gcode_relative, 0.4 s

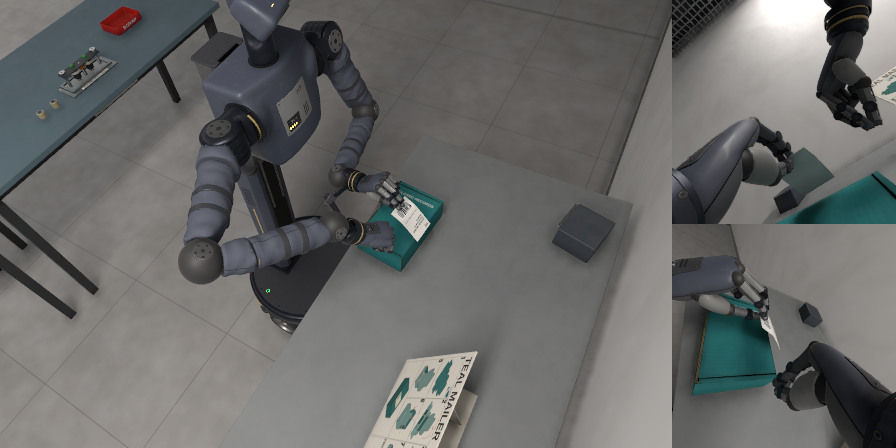R 456 -161 148, 5 7 -100, 65 75 9, 0, tips 14 39 124, 23 47 125, 7 49 125, -10 41 61, -22 40 55. L 444 -25 161, 92 -9 -37, -37 4 -93, 0, tips 15 -41 124, 24 -52 124, 7 -52 125, -10 -43 56, -22 -41 51. Base. Camera 793 -762 1255, -36 45 -82, 86 50 -10

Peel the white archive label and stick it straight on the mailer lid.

T2 G91 G1 X-28.6 Y3.4 Z-30.3 A0.5 B6.9 C0.0 S0.2
